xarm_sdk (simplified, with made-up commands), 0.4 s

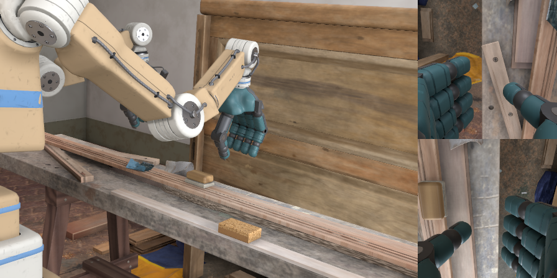R 673 -224 130, 10 8 -99, 100 -2 10, 46, tips 0 -37 180, 43 34 183, 14 34 183, -14 34 183, -43 34 183. L 689 155 146, 7 -7 -99, -100 -3 -7, 46, tips 0 37 180, 43 -34 183, 14 -34 183, -14 -34 183, -43 -34 183. Camera -546 -1123 505, 76 61 -23, 64 -77 6
right.set_servo_cartesian([672.9, -224.3, 129.8, 174.5, -5.0, 89.1])
right.set_gripper_position(250)
right.move_thumb(0.0, -37.4, 179.8)
right.move_index(42.7, 34.4, 183.2)
right.move_middle(14.2, 34.4, 183.2)
right.move_ring(-14.2, 34.4, 183.2)
right.move_little(-42.7, 34.4, 183.2)
left.set_servo_cartesian([689.4, 155.1, 145.8, -175.9, -4.3, -88.7])
left.set_gripper_position(248)
left.move_thumb(0.0, 37.3, 180.2)
left.move_index(42.7, -34.1, 183.5)
left.move_middle(14.2, -34.2, 183.5)
left.move_ring(-14.2, -34.1, 183.5)
left.move_little(-42.7, -34.1, 183.5)

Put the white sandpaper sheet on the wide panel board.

right.set_servo_cartesian([677.4, -147.7, 129.9, 175.9, -3.7, 89.0])
right.set_gripper_position(254)
right.move_thumb(0.0, -38.1, 179.9)
right.move_index(42.7, 34.6, 183.2)
right.move_middle(14.2, 34.6, 183.2)
right.move_ring(-14.2, 34.6, 183.2)
right.move_little(-42.7, 34.6, 183.2)
left.set_servo_cartesian([691.7, 254.5, 142.6, -172.4, -2.9, -89.9])
left.set_gripper_position(249)
left.move_thumb(0.0, 37.5, 180.0)
left.move_index(42.7, -33.7, 183.7)
left.move_middle(14.2, -35.3, 183.0)
left.move_ring(-14.2, -34.1, 183.0)
left.move_little(-42.7, -33.7, 183.7)
